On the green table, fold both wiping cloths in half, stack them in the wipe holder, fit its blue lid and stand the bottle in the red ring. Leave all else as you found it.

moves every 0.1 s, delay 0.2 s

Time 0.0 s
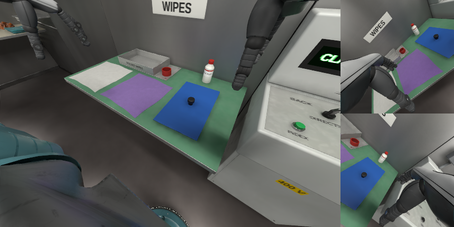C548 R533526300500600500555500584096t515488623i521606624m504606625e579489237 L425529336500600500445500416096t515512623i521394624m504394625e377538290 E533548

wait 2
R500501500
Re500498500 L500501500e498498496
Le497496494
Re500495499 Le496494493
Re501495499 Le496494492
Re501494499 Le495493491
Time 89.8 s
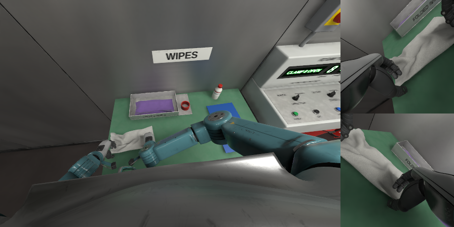C558 R469664298499600502480498598032t515523624i523570625m506570625e541591291 L418664287499600501520501402031t515477625i524430625m506430625e393592201 E493558

R501503500 L500503499
hold
R501502500i501500500m501500501 L500502499i500498500m500498501
hold
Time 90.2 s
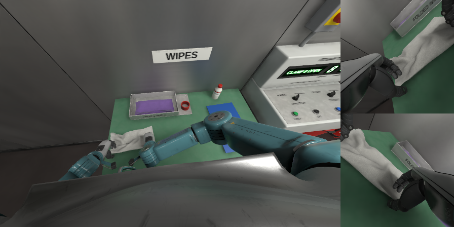C558 R470664297499600502480498598032t515523624i524570625m507570625e541591290 L418664287499600501520501402031t515477625i524430625m506430625e393591201 E493558

Rt500499500
hold
Rm500501501 Li500499501
hold
Rt500503500i500497500m500498501 Lt500497500i500501501m500501501
R500502501t500505500i500495500m500495500 L500503501t500494500i500505500m500504500
R500502502 L499503502i500506500m500505500
R500502502t500504500i499495500m500494500 L499503502t500495500i500506500m500505500
R500502502t500504500i499495500m500495500 L500502501t500495500i500506500m500504500
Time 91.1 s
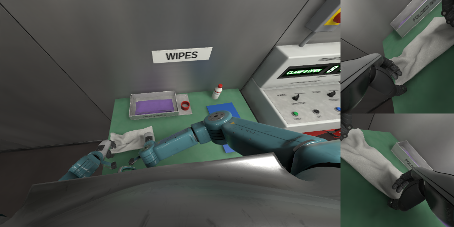C558 R470664298499600502480498598025t515527624i524566625m507567625e541591291 L418664288499600501520501402023t515472625i523434626m506434625e393592201 E493558

R500503502t500504500i500495500m500495500 L500503501i500506500m500504501
R500503502t500504500i500495500m500495500 L500503502t500495499i500507499m500505500
R500502502t500504500i500494500m500495500 L500503501t500495500i500507499m500505500
R500502502t500504500i500494500m500495500 L500503501i500506500m500505500
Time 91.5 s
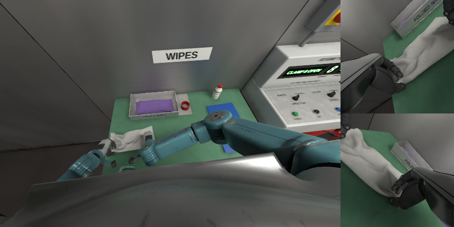C558 R469664299499600502480498598015t515531624i524561626m507561625e541591291 L418664289499600501520501402012t515467624i524440626m506439625e393592202 E493558

R500503502t500504500i500494500m500495500 L500503501t500496500i500505500m500505500
R500503502499500499500t500504500i500494500m500495500 L500503501t500495500i500506500m500505500
R500503502t500505500i500494499m500495500 L500503501t500495500i500506500m500505500
R500503502t500506500i500493499m499495500 L500503501t500495500i500506499m500505500
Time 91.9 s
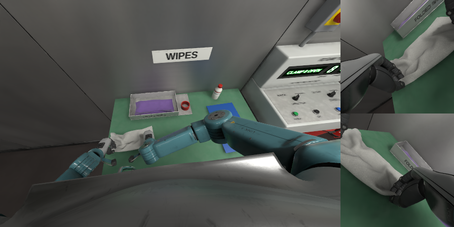C558 R469664301500600502480498598006t515534625i524555626m507556625e541590291 L418664290499600501520501402002t515462625i524446626m506445625e393593203 E493558

Rt500506500i500494499m499495500 Lt500494500i500505499m500505500
Rt500502499m500495500 Lt500497499m500505500
R501503500t500507498i499497499m500497499 Lt500492498i499503499m500502499
Rt501512496i498495498m500495497 L500504499t501487495i498506498m500505497
